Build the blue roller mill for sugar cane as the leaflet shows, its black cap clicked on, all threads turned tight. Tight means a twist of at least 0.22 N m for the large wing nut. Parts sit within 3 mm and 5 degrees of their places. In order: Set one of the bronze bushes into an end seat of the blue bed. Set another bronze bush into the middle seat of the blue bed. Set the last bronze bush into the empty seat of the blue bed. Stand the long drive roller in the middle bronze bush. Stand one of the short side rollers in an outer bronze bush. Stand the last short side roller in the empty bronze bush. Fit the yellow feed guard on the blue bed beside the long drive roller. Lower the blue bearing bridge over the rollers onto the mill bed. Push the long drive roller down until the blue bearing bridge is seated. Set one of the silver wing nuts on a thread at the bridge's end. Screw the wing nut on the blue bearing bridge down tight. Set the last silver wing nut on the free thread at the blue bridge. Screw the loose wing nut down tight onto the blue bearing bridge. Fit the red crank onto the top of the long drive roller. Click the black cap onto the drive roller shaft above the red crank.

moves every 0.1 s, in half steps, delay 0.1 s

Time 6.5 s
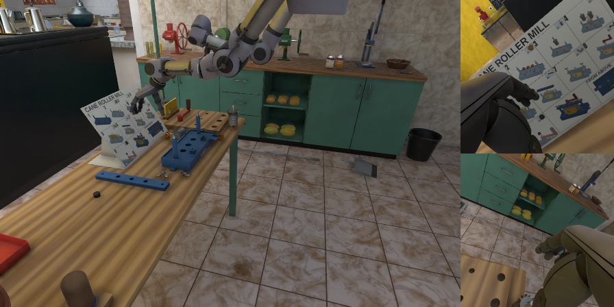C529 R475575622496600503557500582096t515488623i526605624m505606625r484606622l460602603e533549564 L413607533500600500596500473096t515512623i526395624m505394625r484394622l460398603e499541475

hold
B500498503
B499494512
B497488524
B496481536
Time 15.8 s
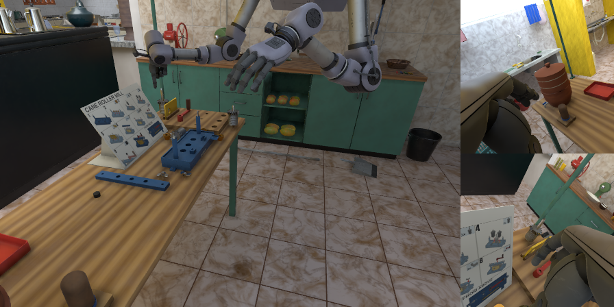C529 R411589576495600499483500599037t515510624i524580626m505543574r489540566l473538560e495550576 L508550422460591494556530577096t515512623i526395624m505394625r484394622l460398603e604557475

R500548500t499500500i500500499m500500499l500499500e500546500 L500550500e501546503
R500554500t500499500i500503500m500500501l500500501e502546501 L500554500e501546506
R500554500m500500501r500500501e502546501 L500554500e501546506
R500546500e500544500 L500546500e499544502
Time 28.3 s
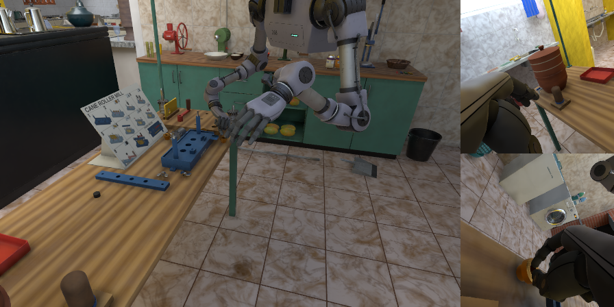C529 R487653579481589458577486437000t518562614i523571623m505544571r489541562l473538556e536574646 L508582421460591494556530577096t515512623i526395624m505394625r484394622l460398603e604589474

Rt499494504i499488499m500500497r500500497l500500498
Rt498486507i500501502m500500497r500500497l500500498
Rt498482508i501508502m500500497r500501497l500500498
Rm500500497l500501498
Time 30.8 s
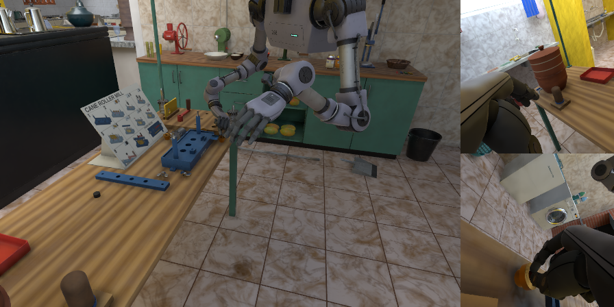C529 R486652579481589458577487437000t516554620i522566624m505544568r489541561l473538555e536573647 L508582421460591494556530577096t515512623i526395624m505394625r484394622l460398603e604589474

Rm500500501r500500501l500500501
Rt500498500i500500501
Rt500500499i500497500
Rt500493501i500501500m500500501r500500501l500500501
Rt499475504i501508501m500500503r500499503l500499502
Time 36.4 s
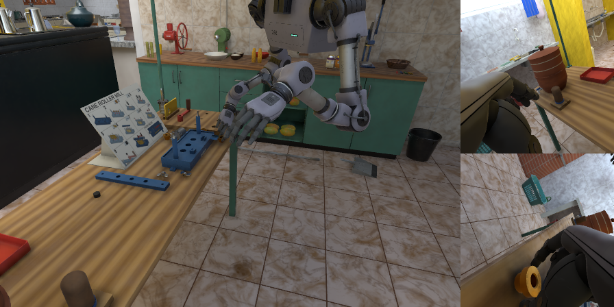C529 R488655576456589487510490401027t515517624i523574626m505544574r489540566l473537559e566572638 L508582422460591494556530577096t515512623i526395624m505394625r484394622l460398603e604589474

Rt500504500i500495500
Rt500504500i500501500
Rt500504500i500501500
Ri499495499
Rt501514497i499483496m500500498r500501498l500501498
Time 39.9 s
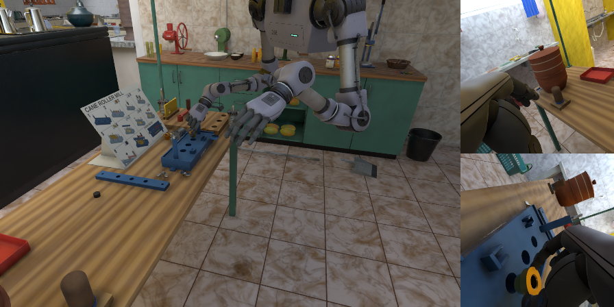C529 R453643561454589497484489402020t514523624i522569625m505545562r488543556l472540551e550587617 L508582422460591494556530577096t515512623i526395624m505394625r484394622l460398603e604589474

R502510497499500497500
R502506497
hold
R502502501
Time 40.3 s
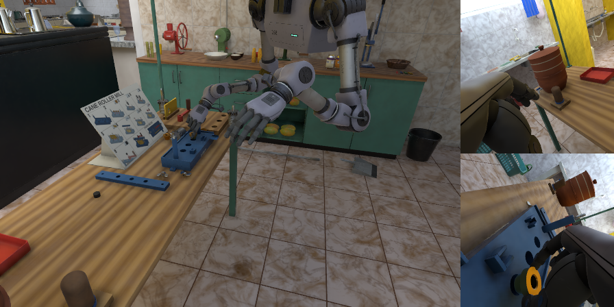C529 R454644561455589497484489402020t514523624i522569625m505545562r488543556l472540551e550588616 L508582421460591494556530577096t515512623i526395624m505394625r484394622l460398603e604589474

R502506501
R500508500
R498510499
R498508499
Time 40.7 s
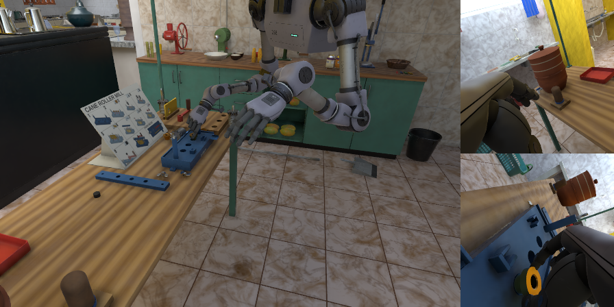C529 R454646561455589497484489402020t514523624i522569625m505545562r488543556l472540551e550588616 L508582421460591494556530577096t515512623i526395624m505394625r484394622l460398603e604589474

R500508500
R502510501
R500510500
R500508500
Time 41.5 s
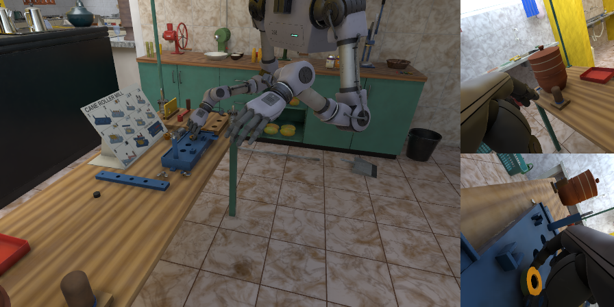C529 R454648561455589498484489402019t513523624i522570625m505545562r488543556l472540551e550588615 L508582421460591494556530577096t515512623i526395624m505394625r484394622l460398603e604589474

hold
hold
hold
hold
R500500500t504517496i498482495
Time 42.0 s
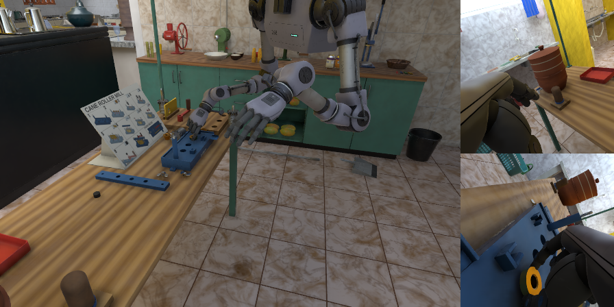C529 R454648561455589497484489402019t514523624i522570625m505545562r488543556l472540551e549588616 L508582422460591494556530577096t515512623i526395624m505394625r484394622l460398603e604589474

Rt501503500i500497500
Rt500499500i500501500
hold
Rt500499500
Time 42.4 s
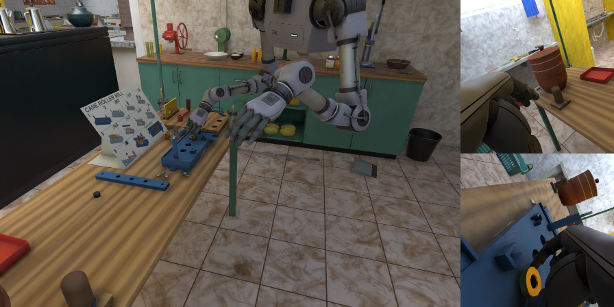C529 R454648561455589497484489402022t514522624i523572626m505545562r488543556l472540551e549588615 L508582421460591494556530577096t515512623i526395624m505394625r484394622l460398603e604589474

Rt500499500i500500499
Rt500496500i500503500
Rt501491500i501507500m500499505r500498504l500499503
Rt502491500i501507500m500498507r500499505l500499504
Rt502492500i501503500m500498508r500499505l500499505
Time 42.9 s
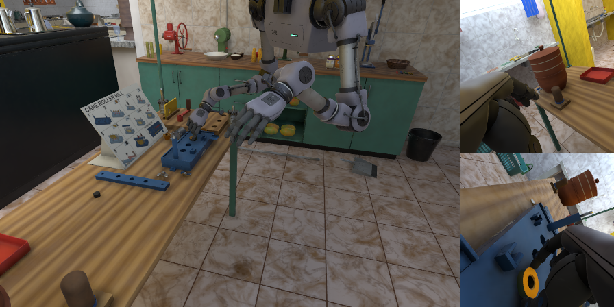C529 R454648561455589497484489402031t514516624i523578626m505543566r488542559l473539553e549588615 L508582421460591494556530577096t515512623i526395624m505394625r484394622l460398603e604589474

Rm500500506r500499506l500499505
Rm500501505l500499504
Rr500499504l500499503
Rr500499502
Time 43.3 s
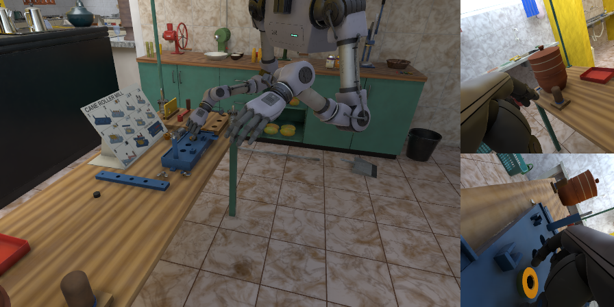C529 R454648561455589497484489402033t514513624i523578625m505543573r489541564l473538558e549588615 L508582421460591494556530577096t515512623i526395624m505394625r484394622l460398603e604589474

Rt502498501m500500501
R502500501t502499501
R500490500t502496501i500503500
R498468499
R491440492499502502500t500499500
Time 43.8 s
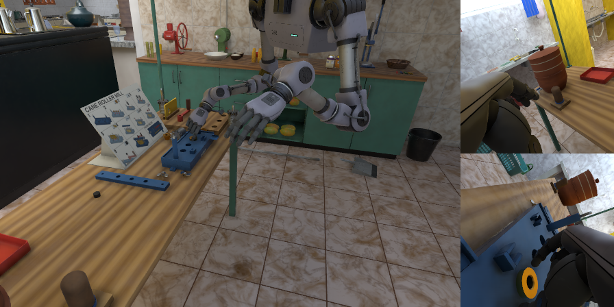C529 R454647561456590497484489402036t516511625i523579626m505544574r489540566l473537559e550588616 L508582422460591494556530577096t515512623i526395624m505394625r484394622l460398603e604589474

R478418482500504500500t499501499
R461412483500508500500t499502499
R440426502500510500500
R428450532500512500500
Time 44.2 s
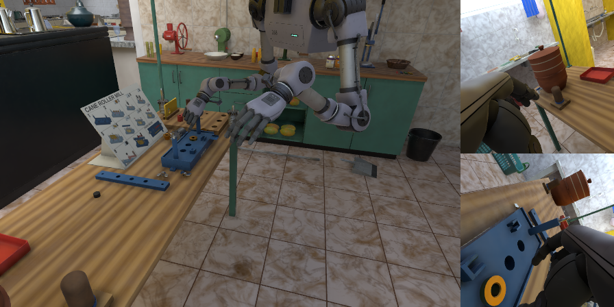C529 R448631558455589499481489403036t516511624i524581625m505544574r489540566l473537559e544589615 L508582421460591494556530577096t515512623i526395624m505394625r484394622l460398603e604589474

R421480561502514501500
R421508576502514501500
R423526577499514502500
R425540566499514502500
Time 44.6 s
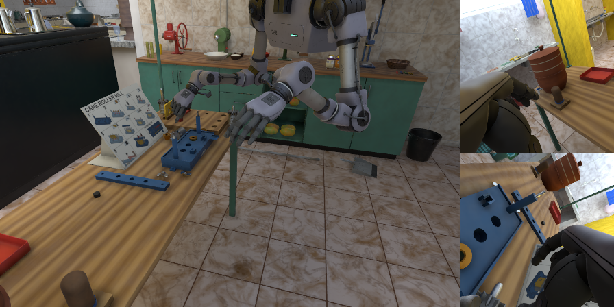C529 R432628571455589504471490405036t515511624i524581625m505544574r489540566l473537559e529584630 L508582422460591494556530577096t515512623i526395624m505394625r484394622l460398603e604589474

R432556547502516501500
R442564527502516501500
R458560511502512501500
R475542503502508501500
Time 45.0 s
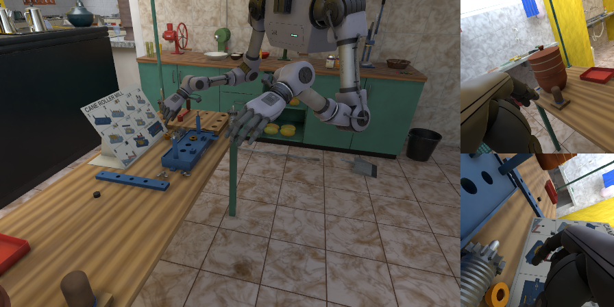C529 R418639580456589508461490408036t515511624i524581625m505544574r489540566l473537559e521585626 L508582421460591494556530577096t515512623i526395624m505394625r484394622l460398603e604589474

R490522501
hold
hold
hold
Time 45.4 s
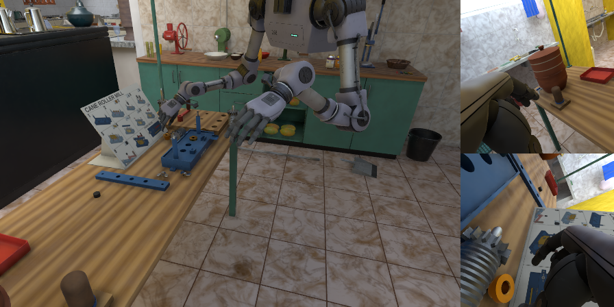C529 R416643581456589510459490409036t515511624i524581625m505544574r489540566l473537559e521586624 L508582422460591494556530577096t515512623i526395624m505394625r484394622l460398603e604589474

R502522501
R502542504
R502548504
R502540504499502502500
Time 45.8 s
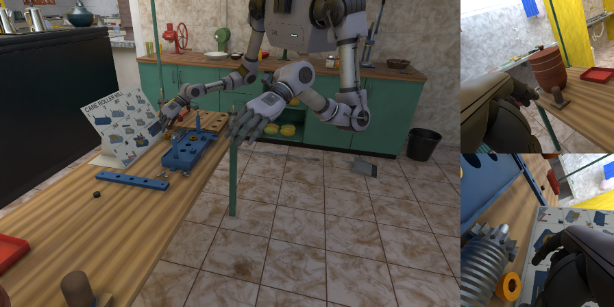C529 R417648581456589510459490409036t515511624i524581625m505544574r489540566l473537559e520587622 L508582421460591494556530577096t515512623i526395624m505394625r484394622l460398603e604589474

R501532503
R502530501
R500518500
hold
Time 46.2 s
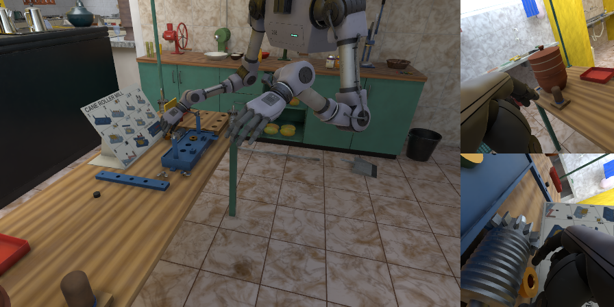C529 R417655581455589510458489410036t515511624i524581625m505544574r489540566l473537559e520587619 L508582422460591494556530577096t515512623i526395624m505394625r484394622l460398603e604589474

hold
R500500500t500502500i500498500
Rt500505500i500495500
hold
Ri500495500
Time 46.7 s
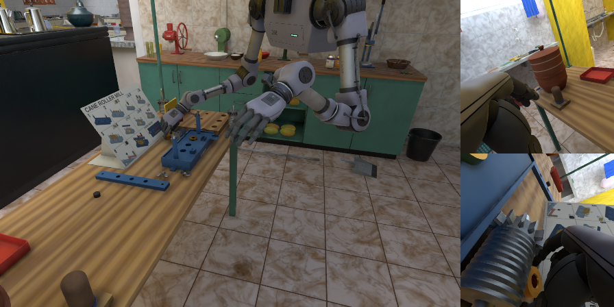C529 R417656581455589510458489410031t516515624i523577626m505544574r489540566l473537559e520587619 L508582422460591494556530577096t515512623i526395624m505394625r484394622l460398603e604589474

Rt500503500i500495500
Rt500503500i500495500
Rt500504500i500495500
Ri500501500
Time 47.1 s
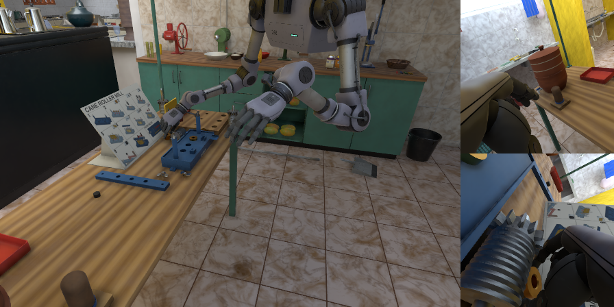C529 R417655581455589510458489410025t516518624i523572626m505544574r489540566l473537559e520587619 L508582421460591494556530577096t515512623i526395624m505394625r484394622l460398603e604589474

Rt499504500i500502500
Rt499499500i500499500
Rt500509499i499488498m500500499r500500499l500500499
Rt501519496i498478494m500500497r500500497l500500498
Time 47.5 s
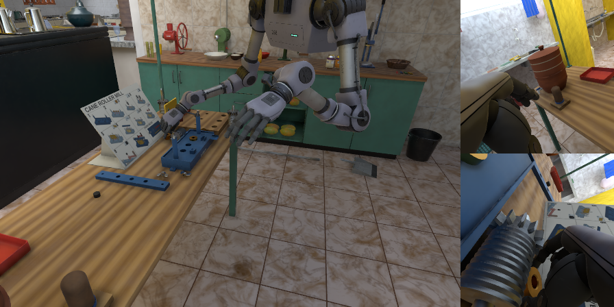C529 R417655581455589510458489410023t515520624i523571626m505544574r489540566l473537559e520587619 L508582421460591494556530577096t515512623i526395624m505394625r484394622l460398603e604589474

Rt502524494i498476492l500500497
Rm500500497r500500497
Rt504526493i498477492m500500497r500500497l500500498
Rt505526493i498476492m500500497l500500498
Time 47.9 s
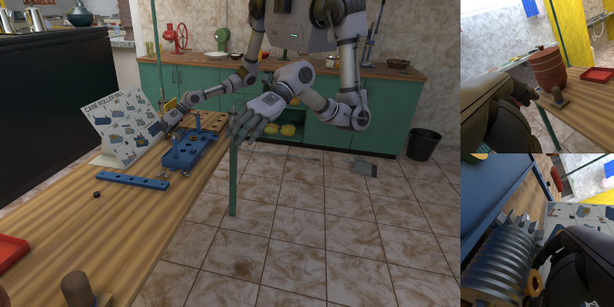C529 R417656581455589510458489410020t513522624i522568625m505544570r489540562l473537556e520587619 L508582422460591494556530577096t515512623i526395624m505394625r484394622l460398603e604589474

Rm500500497r500500497l500500498
Rt506527492i498475491m500500497r500501497l500500498
Rm500500497l500501498
R500496500t506528491i498474490m500500497r500501498l500501498
R500474500500498500500i498473490m500500497r500501498l500501498
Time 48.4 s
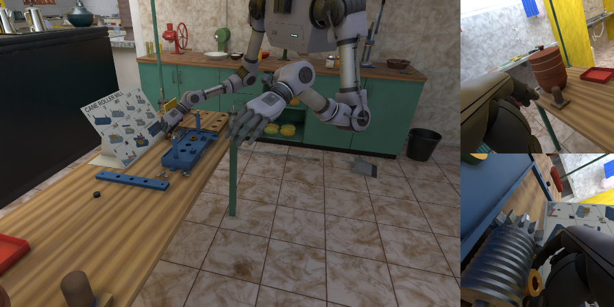C529 R417656581455589510458489410019t513522624i522568625m505544566r488541558l473538553e520587619 L508582422460591494556530577096t515512623i526395624m505394625r484394622l460398603e604589474

R501450498500494500500
R504446493500482500500
R510452488500472500500m500501499r500501499l500501499
R512456484500464500500
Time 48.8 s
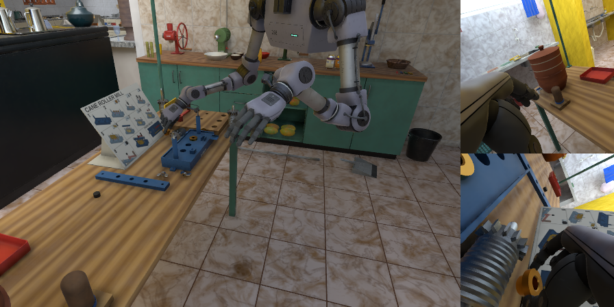C529 R418647580454589506466489406019t513523624i522569625m505544563r488542556l473539552e520585626 L508582422460591494556530577096t515512623i526395624m505394625r484394622l460398603e604589474

R512462484500462500500
R512466484498462499500
R512466484498460499500
R512466484500462500500
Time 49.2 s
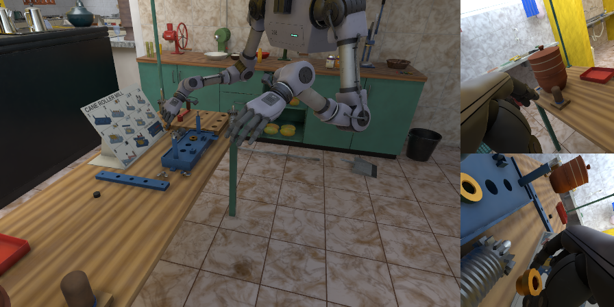C529 R420639576454589494492489401019t513523624i522569625m505545563r488543556l472539551e515580633 L508582422460591494556530577096t515512623i526395624m505394625r484394622l460398603e604589474

R512466481500462500500t507527491l500501500
R515468481498462499500
R515470481498460499500
R518478483500460500500
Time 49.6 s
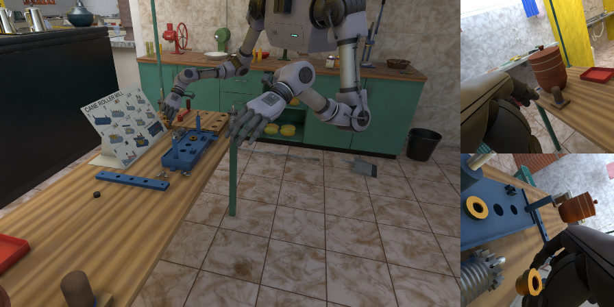C529 R423632572457589482519489402020t515523624i522569626m505545563r488543556l472540551e509577636 L508582421460591494556530577096t515512623i526395624m505394625r484394622l460398603e604589474

R521484482500462500500
R524490480501462498500
R526494478499462497500
R529500476498462499500
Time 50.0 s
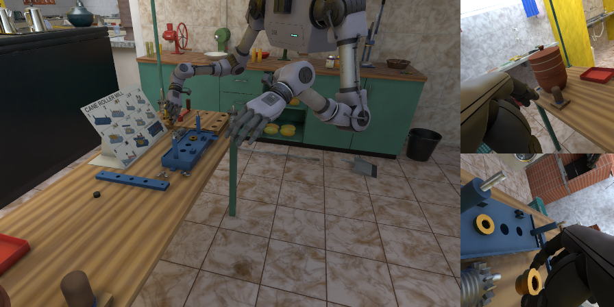C529 R428629568464589471545490411020t515523624i522569626m505545563r488543556l472540551e505577633 L508582422460591494556530577096t515512623i526395624m505394625r484394622l460398603e604589474

R533506478500462500500
R536512473500462500500
R537518467501462498500
R540522459501462498500
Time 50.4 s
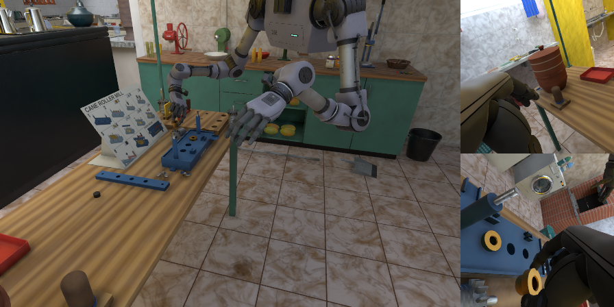C529 R435631562473588462567489427020t515523624i522569626m505545563r488543556l472540551e503580625 L508582422460591494556530577096t515512623i526395624m505394625r484394622l460398603e604589475

R543528454500462500500
R544532450500466500500
R542534448501468498500t504527492
R535530451501472498500
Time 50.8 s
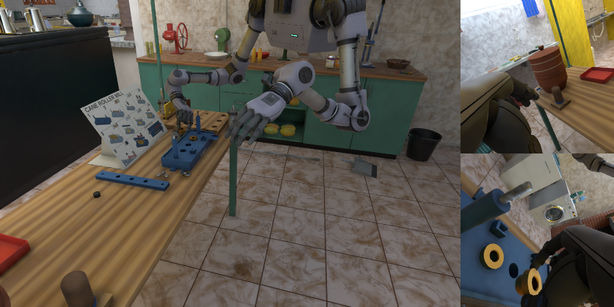C529 R445637552483588456584489447020t515523624i522569626m505545563r488543556l472540551e504586610 L508582422460591494556530577096t515512623i526395624m505394625r484394622l460398603e604589475

R526524462500478500500
R515514481
R506504494
hold
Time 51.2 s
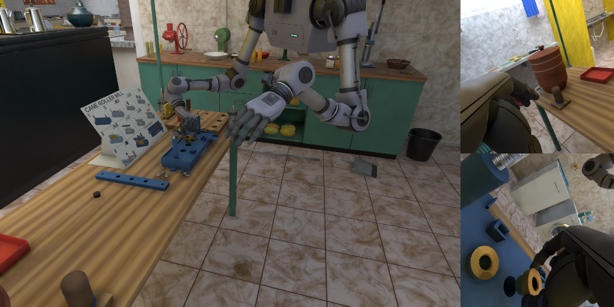C529 R450642546489588455590489458020t515522624i522569625m505545563r488543556l472540551e505588602 L508582421460591494556530577096t515512623i526395624m505394625r484394622l460398603e604589474

hold
hold
R499504502
R498508503
R498510503497500501500
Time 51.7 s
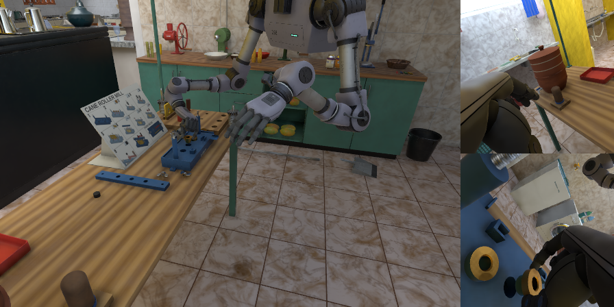C529 R450642546489589455590489458020t515522624i522569625m505545563r488543556l472540551e505587602 L508582422460591494556530577096t515512623i526395624m505394625r484394622l460398603e604589474

R499510502
R499510502498500499500
R499510502
R499510502
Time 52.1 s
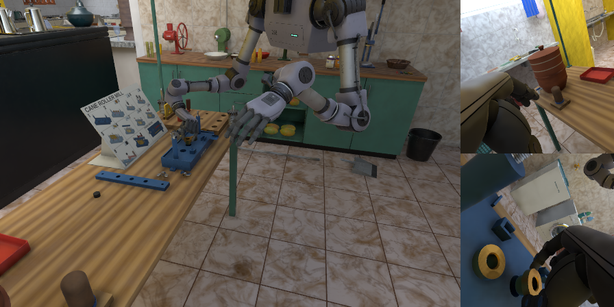C529 R450645546490588453590488458020t515522624i522569625m505545563r488543556l472540551e504587602 L508582421460591494556530577096t515512623i526395624m505394625r484394622l460398603e604589474

R500510500
R500510500
R500510500
R500510500
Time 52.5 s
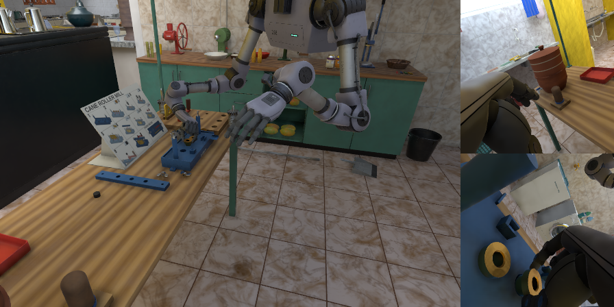C529 R450647546490588453590488458020t515522624i522569625m505545563r488543556l472540551e504587601 L508582421460591494556530577096t515512623i526395624m505394625r484394622l460398603e604589474

R500510500
R500510500
R500508500
R500498500
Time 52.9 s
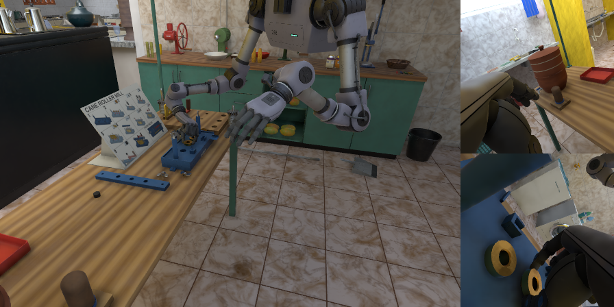C529 R450648547490588453590488458019t514523624i522569626m505545563r488543556l472540551e504587601 L508582422460591494556530577096t515512623i526395624m505394625r484394622l460398603e604589474

hold
hold
R500500500
hold
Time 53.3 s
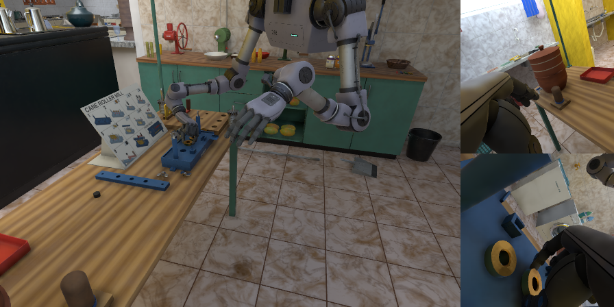C529 R450648546490588453590488458019t514523624i522569626m505545563r488543556l472540551e504587601 L508582422460591494556530577096t515512623i526395624m505394625r484394622l460398603e604589474

hold
Rt504521495i498479493
Rt501507499i499493498
Rt500499500i500501500
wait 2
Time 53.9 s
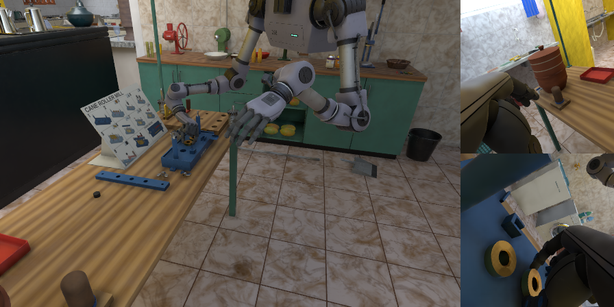C529 R450648546490588453590488458022t514521624i523571626m505545563r488543556l472540551e504587601 L508582422460591494556530577096t515512623i526395624m505394625r484394622l460398603e604589474

Rt500499500i500501500
Rt500497500i500502500
Rt501493500i501506500m500499503r500499503l500499502
Rt501492500i500507500m500499507r500498506l500499504
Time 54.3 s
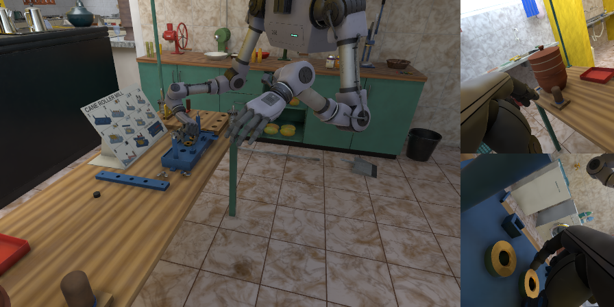C529 R450648546490588453590488458026t514518624i523573626m505544563r488542556l472540551e504587601 L508582422460591494556530577096t515512623i526395624m505394625r484394622l460398603e604589474

Rm500499509r500498508l500499504
Rt501496501i500502500m500500506l500499505
Rt502497501m500500505r500499504l500499504
Rr500500503l500499504
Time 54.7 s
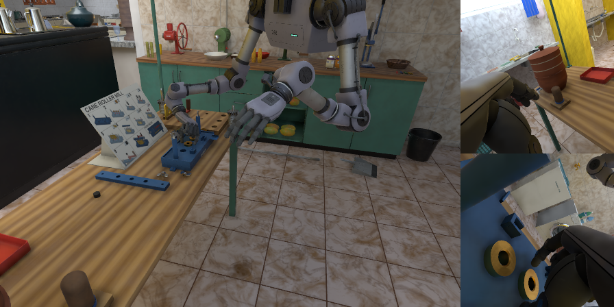C529 R450648546490588453590489458032t514514624i523578626m505543572r489540564l473539557e504587601 L508582422460591494556530577096t515512623i526395624m505394625r484394622l460398603e604589474

Rt502498500l500499502
R500502500498500499500r500500501
hold
R500498500t502496500i500502500
R501476503501504498500t502495500i500503500
